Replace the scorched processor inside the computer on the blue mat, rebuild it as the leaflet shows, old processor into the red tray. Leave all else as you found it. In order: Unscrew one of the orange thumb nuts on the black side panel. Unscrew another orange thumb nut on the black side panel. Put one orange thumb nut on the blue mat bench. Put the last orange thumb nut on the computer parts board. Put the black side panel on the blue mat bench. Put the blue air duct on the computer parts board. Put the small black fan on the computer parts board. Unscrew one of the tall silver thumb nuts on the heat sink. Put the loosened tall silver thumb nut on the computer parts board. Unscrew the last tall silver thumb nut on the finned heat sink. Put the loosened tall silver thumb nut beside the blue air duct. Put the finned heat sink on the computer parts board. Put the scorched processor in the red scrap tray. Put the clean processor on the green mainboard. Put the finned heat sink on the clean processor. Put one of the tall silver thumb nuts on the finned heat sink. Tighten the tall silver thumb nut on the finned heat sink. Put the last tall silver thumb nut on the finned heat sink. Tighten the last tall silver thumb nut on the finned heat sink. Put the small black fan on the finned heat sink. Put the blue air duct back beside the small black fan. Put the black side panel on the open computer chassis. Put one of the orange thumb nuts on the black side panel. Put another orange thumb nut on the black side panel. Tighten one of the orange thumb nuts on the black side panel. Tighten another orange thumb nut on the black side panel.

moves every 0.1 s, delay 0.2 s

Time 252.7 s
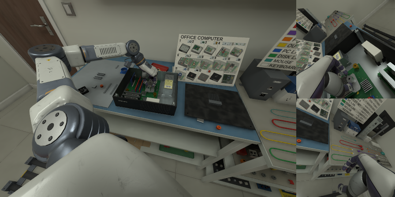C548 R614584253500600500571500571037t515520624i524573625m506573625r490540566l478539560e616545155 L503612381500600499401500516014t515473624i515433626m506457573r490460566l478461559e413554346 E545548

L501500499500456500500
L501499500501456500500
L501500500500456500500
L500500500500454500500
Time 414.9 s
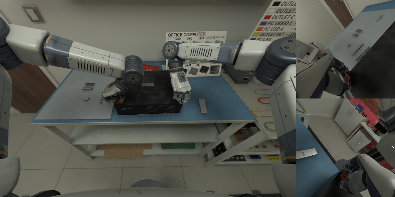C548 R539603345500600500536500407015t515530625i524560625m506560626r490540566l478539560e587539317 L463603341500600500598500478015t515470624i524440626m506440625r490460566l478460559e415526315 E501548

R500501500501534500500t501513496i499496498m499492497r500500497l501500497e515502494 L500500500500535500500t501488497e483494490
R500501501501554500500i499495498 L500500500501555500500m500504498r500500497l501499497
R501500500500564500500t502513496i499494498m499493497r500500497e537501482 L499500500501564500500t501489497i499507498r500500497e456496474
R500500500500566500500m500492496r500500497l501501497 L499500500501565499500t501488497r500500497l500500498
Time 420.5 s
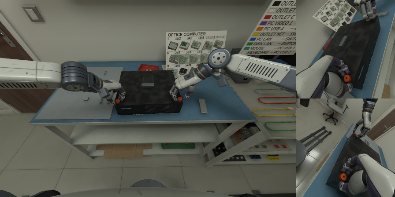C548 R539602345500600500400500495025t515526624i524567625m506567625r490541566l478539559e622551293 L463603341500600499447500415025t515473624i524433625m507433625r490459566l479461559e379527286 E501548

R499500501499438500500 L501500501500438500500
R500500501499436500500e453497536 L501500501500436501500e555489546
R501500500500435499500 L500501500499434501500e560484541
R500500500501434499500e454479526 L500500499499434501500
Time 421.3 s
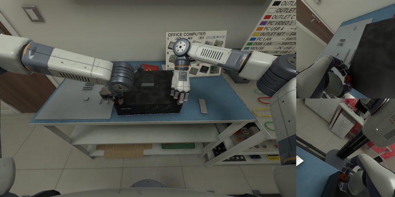C548 R539603345499600500506500400025t515526624i524567625m506567625r490541566l478539559e593547316 L463603341501600501585499447025t515473624i524433625m507433625r490459566l479461559e407528312 E501548

Rt500504500i500494500m500495500 Lt500500499i500505500m500506500
Rt500504500i500494500m500495500 L500501500i500505500m500506500
Rt500499500i500495500m500500499 Lt500501500i500505500m500505500
Rt501504499i500499499m500497498 Lt501495499i500501499m500500499
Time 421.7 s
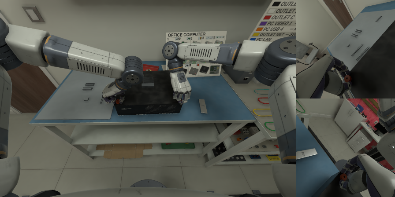C548 R539603345500600500536500407016t515531625i524562626m506561626r490541566l478539559e586539317 L463603341500600500597500477016t515469625i524439625m507438625r490459566l479461559e415526315 E501548

Rt501509497i499497498m500495497r500500498l501500498 Lt501489498i499502499m500501498r500500498l500500499
R500501500500517500500t501511497m500494498r500500497e506499497 L501500500500517500500t502484495i499504497m499504497r500500497l500500497e494495495
R500500500501541500500i499496499l501500497 L500500500500541500500i498506498
R500500500501559500500m499494498r500500497e532502486 L500500500500559500500t501487496i499507498m500506498r500500497e465493479
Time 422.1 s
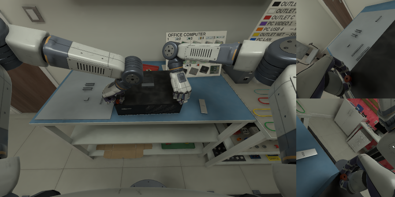C548 R539603345500600500536500407013t515532624i524560625m506561625r490541565l478539559e587539317 L463603341500600500597500477014t515469624i524440625m507440625r490459566l479461559e415526315 E501548

R500500500500565501500t502511497i499495499m499493498r500500497l501500498e540501480 L500500500500565500500r500500497l501499498
R500500500500566501500t502513496i499495498m499492497l500500498 L500500500500566500500m500505498l501499498
R500500500500565501500t502514496r500500497l500500498e547497468 L500500500500565499500r500500497l501499498e441511461
R500500500500563501500i499494498l500500498 L501500500501563499500l500500498
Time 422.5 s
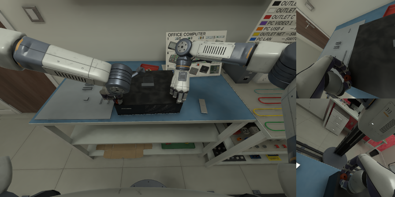C548 R539603345501600501470501405011t514533624i523559625m506560625r490541561l479539556e596539313 L463603341500600499562499421011t516467624i524441625m506441625r490460562l479460556e403523308 E501548

R500500500500560501500r500501497l500501498e539491464 L500500499501560499500r500499497l500500498e455514460
R500500500500554501500t502511497i499495499m500495498l500501498 L501500499501554499500e469506467
R500500500501546501500t501509497i499497499m500496498r500501498l500501498 L501500499500546499500t500488497r500499498l500499498
R500500500501538501500t501510497r500501498 L501500500500539500500
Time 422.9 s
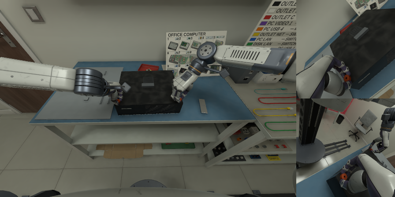C548 R540603345501600500408501460011t514533624i524559625m506559625r490541559l479540553e614538300 L464603341500600499481499402011t515466624i524441625m506441625r490459559l479460553e383528293 E501548

R500500500500535500500t501509497l500501499e509481481 L501500500500536500500m500506498r499499498
R500500500500532500500r499501499 L501500500501532499500e491517496
R499500500500528500500 L501500500500528499500t501489496i499505498m500505498e491525500
R499500500501526501500 L500500500500526499500t501487496m500505498r500499499e492529502
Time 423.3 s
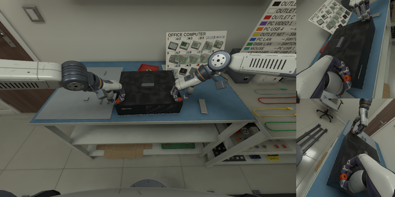C548 R539603345500600500401500516011t514533624i523559625m506559625r490542556l478541551e621532290 L463603341499600499431499428011t515467624i524442625m506441625r490458557l479459551e378529286 E501548

R500500501500525500500 L501500500500525500500t501488496e496526505
R500500501500524500500t502512497i499496499r500501500 L501500499500524500500e498525506
R500500500500524499500t502511497e482470498 L501500499500525500500t501487496
R500500500500524500500i500497499e491484498 L500500499500525500500e504517510
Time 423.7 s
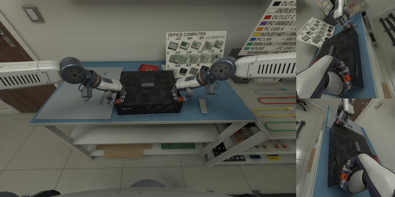C548 R539603345500600500413500550011t514533624i523559625m506559625r489542556l478542551e619521286 L463603341500600500410500457011t515467624i524442625m506441625r490457556l478459551e375539287 E501548

R501501500500525500500t502512496i500496498m500495498e498498501 L501500499500525500500t501489497
R500500500500525500500t503513496m500494498e504509503 L501500499500524500500t501488496
R500500500500525500500t502513496i499495498e508518505 L501500499500524500500t501487496i498505498
R500500501500527500500m500493497e509524508 L501500499500527501500
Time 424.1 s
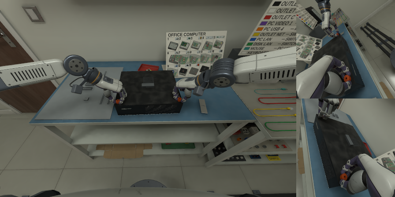C548 R539603344500600500434500575011t514533624i524559625m506559625r490543556l478542551e614513286 L463603341500600500401500489011t515467624i524442625m506441625r490457556l478459551e376546290 E501548

R500500501500538500500e504531518 L501500499500538501500
R500500501500550500500e490528529 L500500499500551501500
R500500501501560500500 L500501500499560500500
R500500501501563500500 L500500499499563500500e544504538
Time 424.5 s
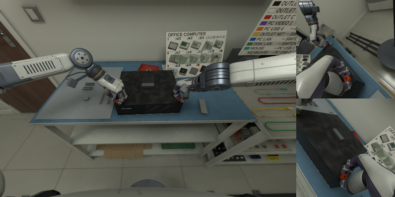C548 R539603345501600500468501595011t514533624i524559625m506559625r490543556l478542551e617522289 L463603341500600501404500527011t515467624i523442625m506441625r490457556l478459551e381548297 E501548

R500500501500566500500 L500500499500565501500
R501500501500566499500e445495535 L500500499500566501500e546496530
R501500500499567499500t504514496e445494529 L501501499500567502500e546483525
R501500500499564499500t503512496i499497499m500495498 L501500499500564502500t500488497i499504499m500503499e544463517
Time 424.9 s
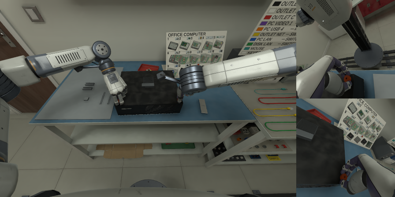C548 R539603345499600500548500588011t513533624i524558624m506559625r490543556l478542551e603524303 L463604341502600500455500589011t515467624i523442625m506441625r490457556l478459551e396550310 E501548

R500499500499546499500t501505499i500499500m500498500 L500499499500546502500t499495499i500502500m500501500e532464509
R500498500t500499500i500501500m500501500 L500498499t499501500i500499500m500499500
R500498500499486500500t500497500i500503500m500503500 L500498499500486501500t499503500i500498500m500497500
R500499499499457500500t501496500i500505500m500505500e524492486 L500499499501457501500t499504500i500496500m500495500e480501491
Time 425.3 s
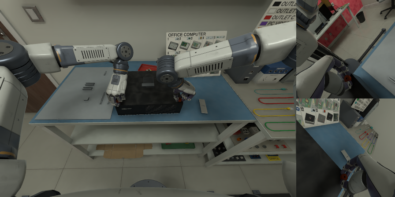C548 R539603345500600501597500526011t513532624i524558625m506559625r490543556l478542551e586524312 L463603341501600500533500594012t516468624i523441625m506442625r490457556l478459551e412540317 E501548

R500499499500439500500i500505500m500504500 L499499500500439501500t499504500i500494500m500493501r500500503l500500502
R501500498500435500500t500497500e547496472 L499499500500435501500i500494500m500494500r500501504l500501503e461499477
R500500499500434500500t500499500i500502500m500502500r500498503l501498502 L499500500500434500500t500501500i500496500m501496500r500502507l501502506
R500500499499435500500t501499500i500502501m500502500r500497504l501497503e556510462 L499500501500434500500l501502505e454495466
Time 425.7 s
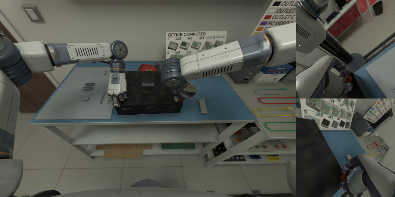C548 R539603345500600500578500563020t514528624i524563625m506564625r490543556l478542551e593522308 L464603340500600500492500600020t515472625i523437625m506437625r490457556l478459551e406540315 E501548

R500500499500437500500i500502501r500500505l501498505 L499500500500437500500r500499504l500500503
R501500499500441500500r500500503e543513463 L499499500500440500500r500500502l500500502e462491463
R501500500500448501500i500501500r500500502l500500503e529505470 L500500499500448500500r500500502l500500502
R501500501500456501500r500500502 L500500500500455499500
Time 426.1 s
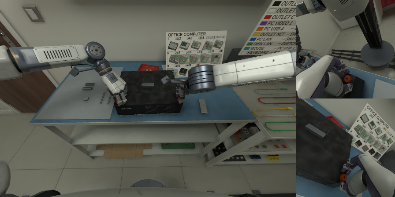C548 R539603345501600499501501600024t514527624i524566625m506566625r490541560l479539554e613525295 L463603341500600500418500557025t515473625i523433625m506433625r490459563l479461557e389538303 E501548

R500500501500462501500r500500502l500500502 L499500500500462500500
R500500501500465501500r500500502e510511493 L499500500501465500500r500501501e490483480
R501499502500467501500r500500502l501500502e511523497 L500500500501468500500
R501500501500469501500r500500502e511532501 L500500500500470500500
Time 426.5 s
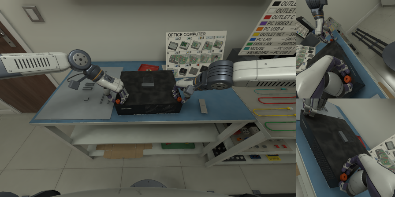C548 R539603344501600500442501581024t514527624i524566625m506566625r490541563l478539557e621527287 L463603341500600499400500498025t515473625i523433625m507433625r490459565l479461559e380535292 E501548

R501500500500470501500e508535504 L500500500500471500500
R500500500500471500500r500499501e504533507 L501500500500471500500
R500500500500471500500r500499501e501533509 L500500499500471500500e518461495
R500500500500473500500e497528511 L500499499500473500500e514474497
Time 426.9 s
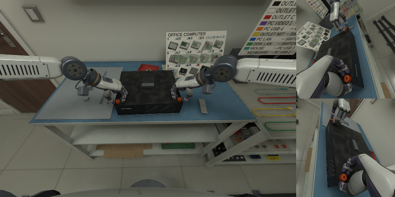C548 R539603345500600500414500550025t514527624i524567625m506566625r490541565l479539559e625537286 L463603341500600500410500457025t515473625i523433625m507433625r490460566l479461559e380525287 E501548

R501501500500474500500 L500500499500474500500e505492500
R500501500500474500500 L500501500500474500500e496510503
R499500500500475500500 L500500501500474500500e492519506
R499500501500474500500 L500500502500474500500e493523509
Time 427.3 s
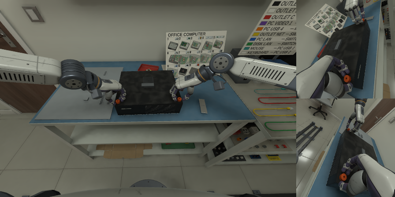C548 R539603345500600500401500515025t514527624i524567625m506566625r490540566l479539559e624547290 L463603340500600500431500427025t515473625i523433625m507433625r490460566l479461559e384515285 E501548

R500501501500465499500 L500500501500465500500e501522517
R501501501500453499500 L500500500500452500500
R500500500500442500500 L500500501500441500500
R500500500499436500500e455503538 L501500501500436501500e553485542
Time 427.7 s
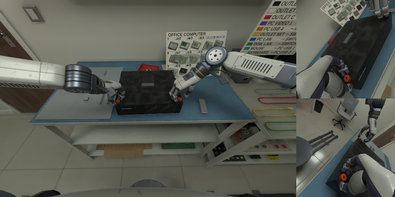C548 R539603345500600501403500477025t514527624i524567625m506566625r490540566l479539559e620550297 L463603341500600499463499407025t515473625i523433625m507433625r490460566l479461559e382523289 E501548

R500501500499435499500 L501500501499435501500e560485540
R499500500500434499500e453493530 L501500500499434501500
R499500500500435499500e455479523 L500500499499434501500
R499500501501435499500i500499500m500499500e457462516 L500500499499435501500t500498500m500501500
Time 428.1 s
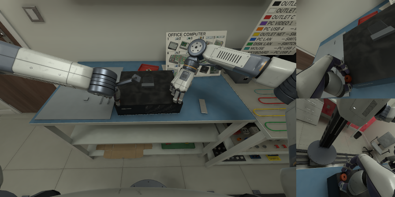C548 R539603344499600500451500413025t514527624i524567625m506566625r490540566l479539559e604551310 L463603341501600500544499410025t515473625i523433625m507433625r490460566l479461559e399520303 E501548

R501500501501450498500t501504500i500495500m500495500 L500501499499450501500t500494500i500504500m500505500
R501500500500473498500 L500502499499473501500
Rt500504500i500495500m500495500e495496501 Lt500495500i500504500m500505500
Rt500503500i500495500m500495500 Lt500500499i500504500m500505500
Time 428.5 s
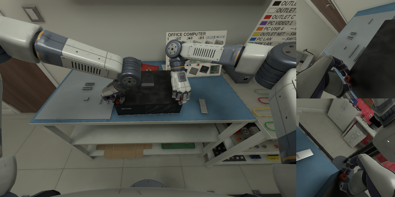C548 R539603345499600500531501405023t515527624i524565625m506565625r490540566l479539559e588541317 L463603341501600500596499471022t515472625i523434625m507435625r490460566l479461559e416521313 E501548

Rt500499500i500495500m500495500 Li500504500m500505500
Rt501502499i499499499m500499499 Lt500499500i501500500m499500500
Rt501507498i499499499m500497498r500500498l500501498 Lt500492499i500502499m500501499r500500499
R500501501500506500500t501509497i499497498m500497497r500500497l501500497 L501501500500506500500t501487497i499504498m500503498r500500497l500500497
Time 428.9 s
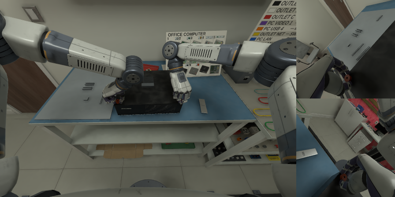C548 R539603345500600500537500407014t515530624i524559626m506560626r490540566l479539559e587540317 L463603341500600500598500478015t515469624i524438625m507441625r490460566l479461559e417522314 E501548

R500501500500527500500t500508498m500496498 L500501500500527500500t501484495i499506498m500505497l501500497e489494493
R500500500501549501500i499496499m500495498r500500497l501500497 L499500500500549499500t501486495m499506497r500500497
R500500500501562501500r500500497e536503483 L499500500501562499500i499506498r500500497l501499498e458495477
R499500500500566501500t502509498i499496499l500500498 L499500500501566499500t501487496l501499498
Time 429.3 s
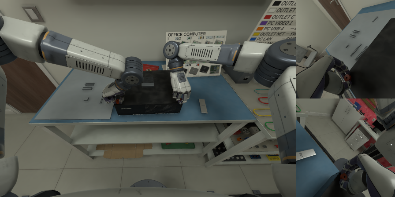C548 R539603345501600500525500403012t515532623i524559625m506560625r490540563l479539557e588541317 L463603341500600500594500465011t515466624i524439625m506441625r490460563l479461557e416521313 E501548

R499500500500567500500t502510498i499495499m500494498r500500497l500500498e545498471 L499500500501567500500r500500497l500500498e443506465
R499500500500565501500t502512497i499494498l500500498 L499500501500565500500r500500497l500500498
R500500500500561501500t501507498i499496499m500497499r500501497l500501498e542493465 L499500500501561500500e448515460
R500500501500557501500t501508498l500501498 L499500500501558499500t500487496r500499497l500499498e459512462
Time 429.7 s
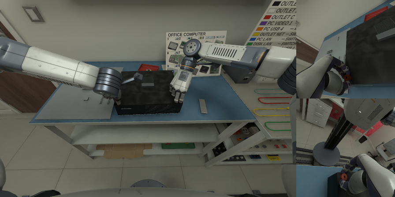C548 R539603345501600500442501418012t515532624i524559625m506559625r490540560l479539554e604542309 L463604341500600499535499406011t516466624i524439625m505441624r490460561l479460555e397521302 E501548

R499500501500549501500t501510497m499496498r500501498 L500500500501550499500
R499500501500541501500t501508498i499497499r500501499l500501499 L500500501500541499500e485500481
R500500501500535501500m500497499 L500500501500535499500t500488496i499507498r499499499l500499499
R500500501501533501500t502510498m500497499r499501499l500501499e509483482 L500500501500533500500t500489496l500499499e492509494
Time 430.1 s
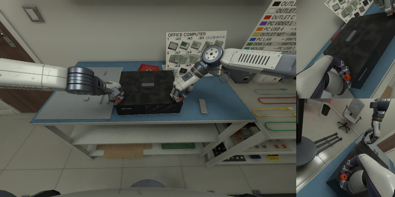C548 R539603345501600500402501482012t515532624i523558625m506559625r490541557l479540552e618539296 L463604341500600500459500409010t516465624i524439625m505441624r490459557l479459552e381525289 E501548

R499500500501532500500t502508498m500498499r499501499 L501500501501532499500t500490497i499505499m501505499r500499499e489524498
R499500501500531500500 L501500501501531499500r500498499e489533502
R499500501500530500500m500497499r500502499 L501500500500530499500t500489497e491536505
R500500501500529500500t503511497i500496499 L501500500500530500500t499486496i499505498m500505498e495535508
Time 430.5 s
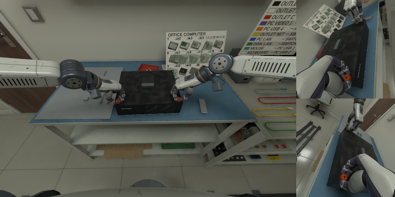C548 R539603345500600500404500528012t515532624i523559625m506559625r490542556l478541551e622533289 L463603341500600500423500436011t515466624i524440625m505441624r490458556l478458551e377529286 E501548

R500500501500529500500t503513496m500496498e488471496 L500500500500530500500e499530510
R500501500500528500500t503513496i499496498e493486499 L500500500500529500500
R500501500500529500500m500495498e500503502 L501500499500529500500t499487496m500504498
R500501501500531500500e504516506 L501500499500531501500t498491497i499505499m500503498
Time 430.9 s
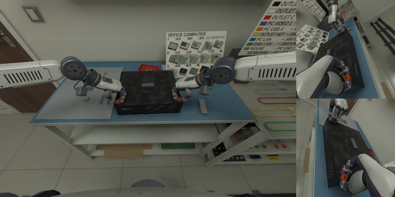C548 R539603345500600500422500563011t514532624i524558625m506559625r490543556l478541551e619521286 L463604341501600500404501472011t516466624i524439625m506442625r490457556l478458551e375542288 E501548

R500500502500534500500t505512497e505526510 L501500499500534500500t498489497m500504498
R500500502501536499500e501524515 L501500499500536500500t498488496i499506499m500505498
R501500502501537499500 L501501499500536500500t498487496i499506498
R500500501500537499500t507513496 L501501499500536501500t497486495
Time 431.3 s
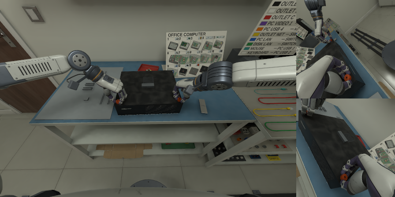C548 R539603345499600499454500589011t512532624i523558624m506559625r490543556l478541551e620525287 L463603341501600500401501513011t516466624i524439625m506442625r490457556l478458551e379546294 E501548

R501500501500537499500 L501500499500537501500
R500500501500536499500 L500500498500537501500t494486495m501503498
R500500501500537499500e469492525 L500500498500537501500e526500522
R499500501500537499500t510513496 L500500498500537501500
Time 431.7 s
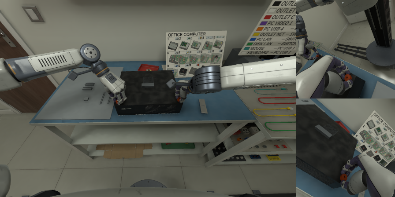C548 R539603345499600500501500600012t511532624i523558624m506559625r490543556l478541551e614527295 L463603341501600500418501557010t519466624i524439625m505444624r490457556l478458551e387548303 E501548

R500500501500537499500 L499500498500537501500t494486495i499507498m500502499e528493519
R500500501500530499500e473497517 L498500498500530501500
R501500500500522499500 L499500498500521502500
R501500500500515499500 L499500498500515502500
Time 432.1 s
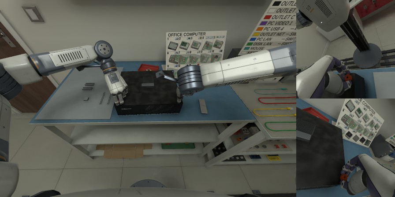C548 R539603345499600500548500588011t513532624i523557624m506559625r490543556l478541551e603525304 L464603341502600500455501589011t515466624i524438625m506443624r490457556l478458551e397548311 E501548

R501500500499513499500 L499500498500513501500
R501500500499513500500 L499500498500513501500
R501500500499513499500 L499500498500512501500e508496504
R501500500500510499500 L499500498500510502500
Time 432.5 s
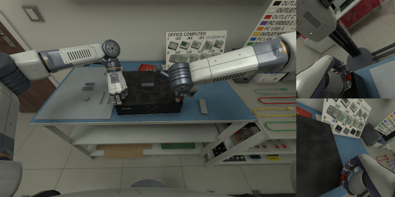C548 R539603345500600501567500574011t513532624i523557624m506560625r490543556l478541551e597524307 L464603341502600500477501597010t516466624i524439625m505444624r490457556l478458551e402547314 E501548

Rt509514496m499493497 Lt494486495m501500500
hold
hold
Rt501511497i500498500
